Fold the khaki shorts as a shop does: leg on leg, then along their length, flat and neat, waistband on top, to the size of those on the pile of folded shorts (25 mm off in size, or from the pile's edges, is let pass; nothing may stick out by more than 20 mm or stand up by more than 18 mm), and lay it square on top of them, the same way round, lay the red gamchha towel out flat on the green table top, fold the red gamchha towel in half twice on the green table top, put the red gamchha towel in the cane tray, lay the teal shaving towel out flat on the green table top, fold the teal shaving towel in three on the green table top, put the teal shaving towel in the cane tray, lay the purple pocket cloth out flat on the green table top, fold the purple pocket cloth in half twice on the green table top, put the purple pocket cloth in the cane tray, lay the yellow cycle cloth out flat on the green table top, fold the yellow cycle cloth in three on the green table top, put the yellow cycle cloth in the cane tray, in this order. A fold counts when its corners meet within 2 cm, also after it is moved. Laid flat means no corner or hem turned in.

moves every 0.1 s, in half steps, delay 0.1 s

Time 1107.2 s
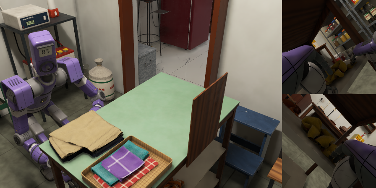C533 R392840514535579450567441454090t514495624i521600625m504600625r488600622e298797587 L412818561508576436491564576029t515475624i521432625m504431626r487431622e410784684

R487506515i501493502
R487506517
R487506517
R487506517
R487506517
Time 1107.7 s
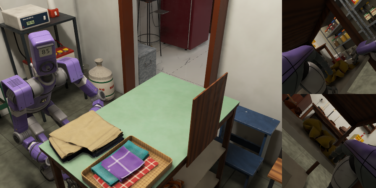C533 R389840518535579450567441454091t514495624i521601625m504600625r488600622e295797591 L412818561508576436491564576029t515475624i521432625m504431626r487431622e410784684

R487506517i500492502
R489506517i500491502
R489506519e489498513
R491506517e489498511
R493506514i501491501e490498509
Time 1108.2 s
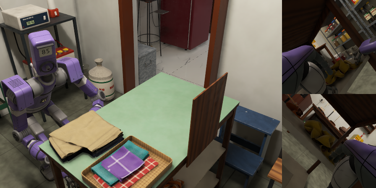C533 R387840522535579450567441454090t514495624i521600625m504600625r488600622e293796595 L412818561508576436491564576029t515475624i521432625m504431626r487431622e410784684

R494506508i501490501e494498504
R496506504e496500500
Re498500498
hold
Rm500499500
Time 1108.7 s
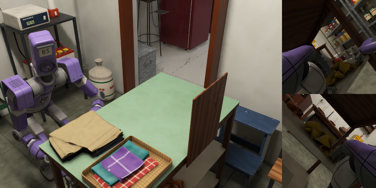C533 R386840523535579450567441454090t514495624i521599625m504599625r488600622e292796597 L412818561508576436491564576029t515475624i521432625m504431626r487431622e410784684

R498504500500500502500t501506500i500497501m500493501r500494500
R500498500t501512500i500498500m500488500r500489500
R502490500500500500500m500488500r500488500
R504482496498500498500t499500500i500497500m501500500r500496500
R506480494496500496500t500509500i500489501m500497500r500496500
R508482492496498496500t500502500i500496500m500497500
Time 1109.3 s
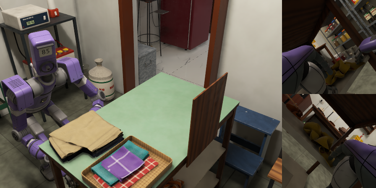C533 R386837523536578449566440455075t515503625i521596625m504590625r488589622e292796596 L412818561508576436491564576029t515475624i521432625m504431626r487431622e410784684

R511486487496498494500i500495500
R515488483496498494500t500500499i500497500
R517492483496498494500i500495500
R517496483496500494500t500504500i500497500m500498500
R517504485496500496500t501517499i500491500m500495500
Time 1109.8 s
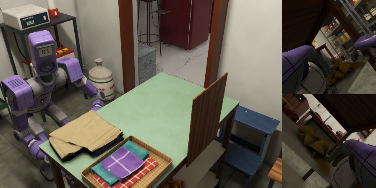C533 R390834519540574447564435458063t515509624i521587626m504586625r488586622e297797597 L412818561508577436491564576029t515475624i521432625m504431626r487431622e410784684

R515510487t500499500i500499500m500501500
R511516489m500502500
R506520496m500503500
R500520500
R500516500
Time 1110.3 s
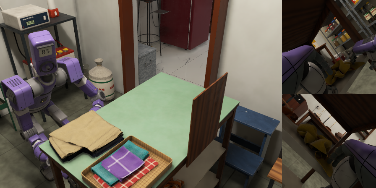C533 R393838516541573445563434460061t515509624i521585626m504585625r488586622e305797600 L412818561508577436491564576029t515475624i521432625m504431626r487431622e410784684

R500510500
hold
R498506500i500498500
hold
R500504500i500497500
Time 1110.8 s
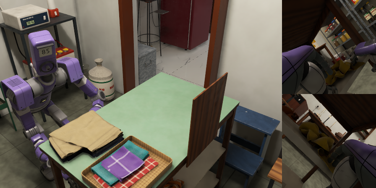C533 R393839516542573445563434460064t515508624i521588625m504585625r488586622e307797601 L412818561508576436491564576029t515475624i521432625m504431626r487431622e410784684

R498504502i500496500
R494504504
R491504511i500495500
R487504515
R487504517i501494500
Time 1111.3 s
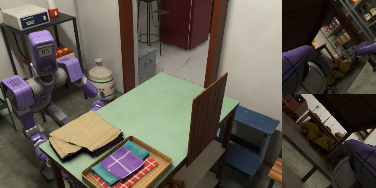C533 R391839518541573445563434460064t515508624i521588625m504586625r488586622e306797603 L412818561508576436491564576029t515475624i521432625m504431626r487431622e410784684

R485504517i501494500
R487504517i501493500e483498511
R489504513
R492504508
Ri500493500
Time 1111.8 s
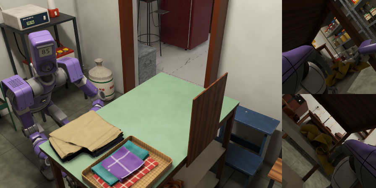C533 R389839521542573445563434460063t515508624i521587625m504586625r488586622e303796605 L412818561508576436491564576029t515475624i521432625m504431626r487431622e410784684

Ri500493501
Ri500492501
hold
R498502500
R500496498
R502488498
R500478498i499495499
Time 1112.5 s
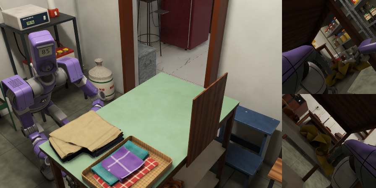C533 R389838521541573445563434460061t515508624i521582626m504586625r488586622e301797604 L412818561508576436491564576029t515475624i521432625m504431626r487431622e410784684

R494474502i499500499
R488476509i500505499
R485480511i500506500
R485486511
R488492509
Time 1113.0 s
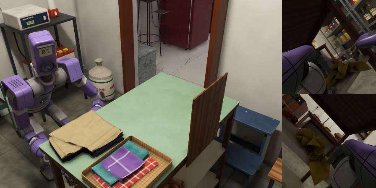C533 R386832523541573445563434459062t515508624i521584625m504586625r488586622e293796603 L412818561508576436491564576029t515475624i521432625m504431626r487431622e410784684

Ri500501500
hold
hold
R490496507502496498500t500505500i500496500m500497500r500497500
R479492515502490496500t500506500i500490500m500491500r500491500
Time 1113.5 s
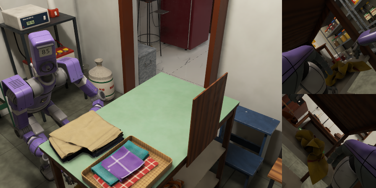C533 R385832524541573446563434460062t515508624i521585625m504586625r488586622e291796603 L412818561508576436491564576029t515475624i521432625m504431626r487431622e410784684

R467488526504484496500i500495500m500489500r500489500
R464486532504480496500t500505500i500495500m500495500r500495500
R464486532506476494500t500504500i500496500m500496500r500496500
R468486530506476494500t500504500i500496500
R472486528506474494500t500504500
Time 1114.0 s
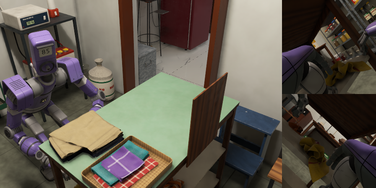C533 R377828531553573456566433468045t515516624i521576625m504576625r488576622e273790596 L412818561508576436491564576029t515475624i521432625m504431626r487431622e410784684

R475486526508474496500i500498500
R479486523508472496500t500510499i500494499m500497499
R483488523508470496500t500501500i500499500m500499500
R487488523508470496500i500502500m500501500
R489488521508472496500
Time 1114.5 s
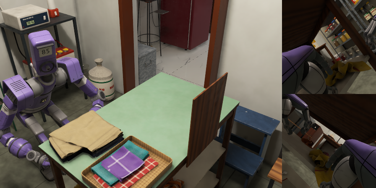C533 R373825539564572475570431480035t515522624i521571625m504573625r488575622e261782583 L412818561508576436491564576029t515475624i521432625m504431626r487431622e410784684

R495490516506478498500m500501500
R497494510506484498500
hold
R500500502502496500500
hold
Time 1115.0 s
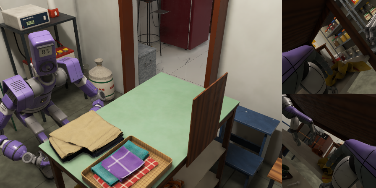C533 R371823542568572488571431487040t515520624i521574625m504574625r488575622e259779576 L412818561508577436491564576029t515475624i521432625m504431626r487431622e410784684

hold
hold
B500496500
B500489500
B501482500
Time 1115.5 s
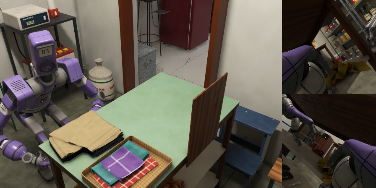C533 R371823541568572488571431488040t515520624i521574625m504574625r488575622e257779575 L411818560508576436491565576029t515475624i521432625m504431626r487431622e408784682

B501475500
B500470500
B500467500
B500465500
B500466500
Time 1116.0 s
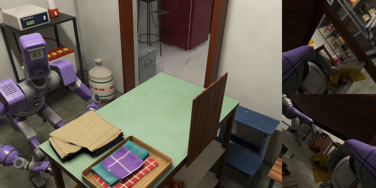C533 R361823529568572488571431488040t515520624i521574625m504574625r488575622e247779563 L401818548508576436491564576029t515475624i521432625m504431626r487431622e398784671

B500468500
B500471500
B500476500
B500483500
B500490500
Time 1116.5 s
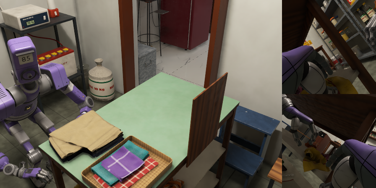C533 R351823519568572488571431488040t515520624i521574625m504574625r488575622e238779553 L391818538508577436491564576029t515475624i521432625m504431626r487431622e389784660

hold
hold
hold
B500500500
Le484510501
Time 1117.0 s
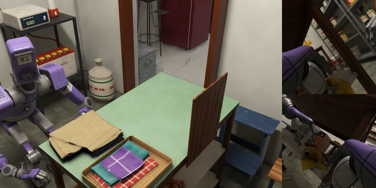C533 R351823518568572488571431488040t515520624i521574625m504574625r488575622e238779552 L391818537508576436491564576029t515475624i521432625m504431626r487431622e389784660

Le472516502
Le468518502
Le470514500
Le470514500
Le470514498
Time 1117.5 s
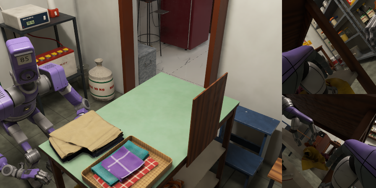C533 R351823518568572488571431488040t515520624i521574625m504574625r488575622e238779552 L391818537508576436491565576029t515475624i521432625m504431626r487431622e382788660

Le470516498
Le468514496
Le464514494
Le457516493
Le453518491
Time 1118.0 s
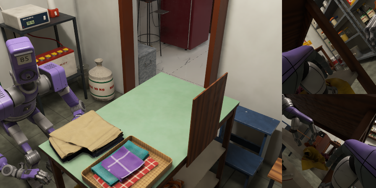C533 R351823518568572488571431488040t515520624i521574625m504574625r488575622e238779552 L391818537508576436491565576029t515475624i521432625m504431626r487431622e373792659

L498502500e447518487
Le437518480
Lt500502500i500497500m500497500r500497500e430518476
L496506498496498498500t500508500i500491500m500492500r500492500
L490514497492494496500t500508500m500492500r500492500
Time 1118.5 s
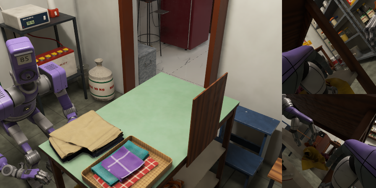C533 R351823518568572488571431488040t515520624i521574625m504574625r488575622e238779552 L390818537508576435491565575034t515477625i521429625m504429626r487428622e359796655

L486522493486488495500r500494500
L481526489480484493500
L483530487478482493500
L488536493480482493500e570486496
L492536494480484493500
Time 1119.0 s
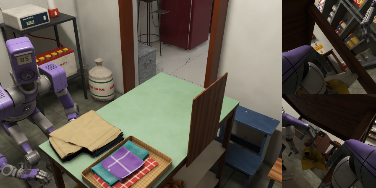C533 R351823518568572488571431488040t515520624i521574625m504574625r488575622e238779552 L387824534521564426485577562045t515483624i521423625m504423626r487422622e368794656

L494536494480484493500
L494536492478484493500
L496538492480484495500
L500538492480484495500
L501534490482486495500
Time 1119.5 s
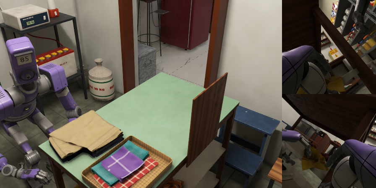C533 R351823518568572488571431488040t515520624i521574625m504574625r488575622e238779552 L386834532535548419482588544045t515483624i521423625m504423626r487422622e368795646

L503528484486488495500
L507520480492492496500
L510512473
L514508471
L516504467
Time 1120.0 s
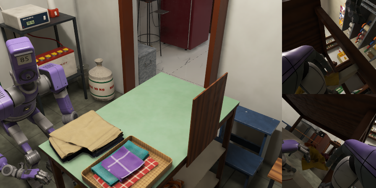C533 R351823518568572488571431488040t515520624i521574625m504574625r488575622e238779552 L389838526541540418482592536045t515483624i521423625m504423626r487422622e366795632

L518502467
L516500471
L513494477
L509488485
L504484494
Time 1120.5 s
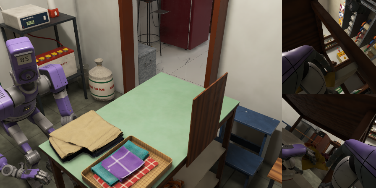C533 R351823518568572488571431488040t515520624i521574625m504574625r488575622e238779552 L392837520541541418482591536045t515483624i521423625m504423626r487422622e367793625

L502490498
L500496500
hold
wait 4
L498502502
hold
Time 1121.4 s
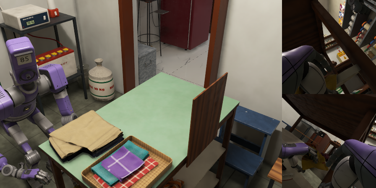C533 R351823518568572488571431488040t515520624i521574625m504574625r488575622e238779552 L392836520541541418482591536045t515483624i521423625m504423626r487422622e367794626

hold
hold
L502502498
L502504496
L502506492
L503504490
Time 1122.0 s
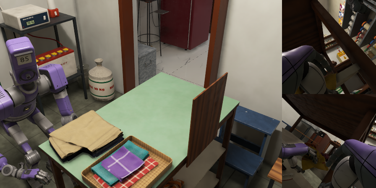C533 R351823518568572488571431488040t515520624i521574625m504574625r488575622e238779552 L392837519541541418482591537045t515483624i521423625m504423626r487422622e367793624

L505502490
L506500492
L500494496
L498488502
L496486506
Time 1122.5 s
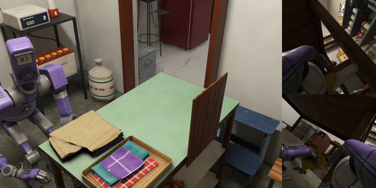C533 R351823518568572488571431488040t515520624i521574625m504574625r488575622e238779552 L393836517541541418482591537045t515483624i521423625m504423626r487422622e367793623

L496488506
L494488504
L494488504
L494488506
L494488506
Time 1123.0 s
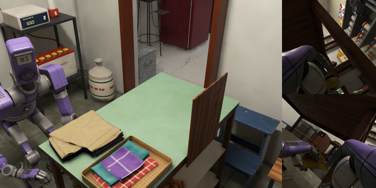C533 R351823518568572488571431488040t515520624i521574625m504574625r488575622e238779552 L392833519541541418482591537045t515483624i521423625m504423626r487422622e367794628

L496488504
L496488504
L498490504e509500510
L498494502
L498496500
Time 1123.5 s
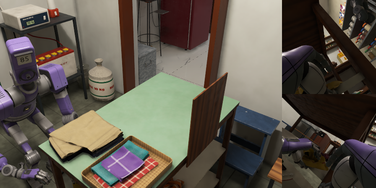C533 R351823518568572488571431488040t515520624i521574625m504574625r488575622e238779552 L391830520541541418482591537045t515483624i521423625m504423626r487422622e368794631

hold
hold
hold
L502502498
L504502496
L506502492
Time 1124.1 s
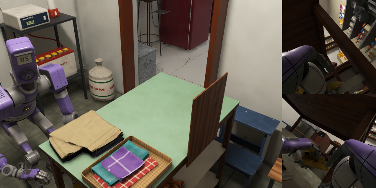C533 R351823518568572488571431488040t515520624i521574625m504574625r488575622e238779552 L391830520541541418482591537045t515483624i521423625m504423626r487422622e368794631

L505500490
L506500492
L504500496
hold
hold
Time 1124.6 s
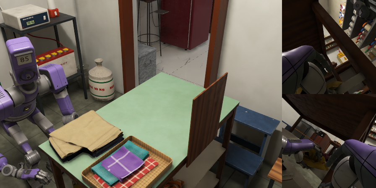C533 R351823518568572488571431488040t515520624i521574625m504574625r488575622e238779552 L392830518541541418482591536045t515483624i521423625m504423626r487422622e368794629

hold
Lt500494500i500504500m500506500r500505500
L500502500
L500504502i500504500m500506500r500505500
Lt500495500i500504500m500506500r500506500
L498502502t500496500i500504500m500506500r500506500
L498504502t500496500i500504500m500506500r500506500
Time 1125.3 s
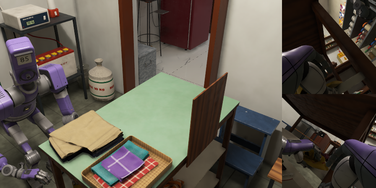C533 R351823518568572488571431488040t515520624i521574625m504574625r488575622e238779552 L392831518541541418482591536032t515476625i521428625m504431626r487430622e368794629

Lt500496500i500504501m500506500r500506500
L500504502t500495500i500504501m500506500r500506500
Lt500495500i500505500m500506500r500506500
L498504502t500495500i500507500m500506500r500506500
Lt500495500i500507500m500506500r500506500
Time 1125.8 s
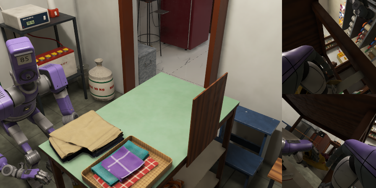C533 R351823518568572488571431488040t515520624i521574625m504574625r488575622e238779552 L392831519541541418482591536017t515470625i521435626m504440626r487439622e368794629

L498504502t500495500i500506500m500506500r500506500
Lt500495499i500507499m500506499r500506500
L500502502t500495499i500507499m500506499r500506500
L498502502t500495500i500506500m500506500r500506500
L498504502i500505500m500505500r500506499
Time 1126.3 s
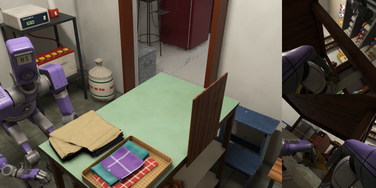C533 R351823518568572488571431488040t515520624i521574625m504574625r488575622e238779552 L391832519541541418482591536000t515463624i521445625m504450625r487448622e368794629

Lt500497501i500505500
L500504502t500494500i500506499
L500504502t500492499r500501500
L500504502t500491499
Lt501488496i499506498m501506497
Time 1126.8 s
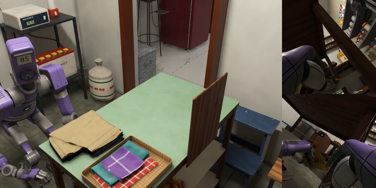C533 R351823518568572488571431488040t515520624i521574625m504574625r488575622e238779552 L391833519541541418482591536000t515462626i521450626m503450627r487453621e367794629

L500502502t503474489i498514494m502510495
Lt505461481i497522489m502514492
Lt506458480i498523488
hold
Lm501514492
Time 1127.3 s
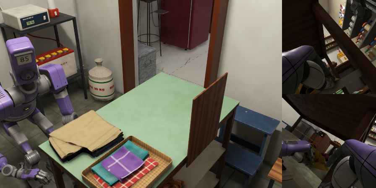C533 R351823518568572488571431488040t515520624i521574625m504574625r488575622e238779552 L391833520541540418482591536000t514458625i522450626m504450627r487453621e367794629

hold
hold
R498498500 L496498504502498502500
R496494500 L493490510504496504500
R494492500 L489480519506494506500
